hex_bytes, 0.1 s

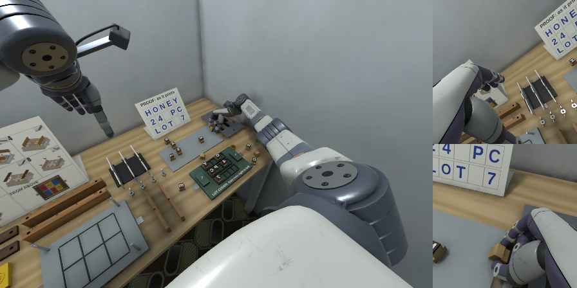R -19 615 689, -39 85 -34, -64 1 77, 13, tips 15 26 124, 15 65 126, 7 43 74, -10 41 66, -21 39 59. L -270 246 307, 0 100 0, 65 0 -76, 96, tips 15 12 123, 21 -106 124, 4 -106 125, -13 -107 122, -28 -104 102. Camera 1490, 0 74 68, 100 0 0

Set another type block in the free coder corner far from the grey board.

80080580B800800800EA980082480180B7D8801800800800800800800800800800800800800800800800000800800800800800800800800800800800800800800800
